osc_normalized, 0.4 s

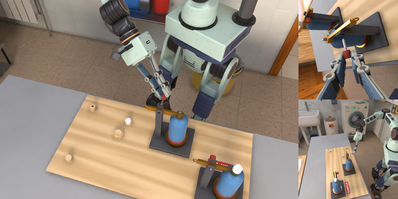R 386 123 1031, 7 76 -65, 30 -64 -71, 14. Camera 820 450 1687, -46 -41 -79, -66 75 0

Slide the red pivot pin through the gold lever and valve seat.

[0.014, 0.013, -0.006, -0.010, -0.011, 0.001, 0.90]
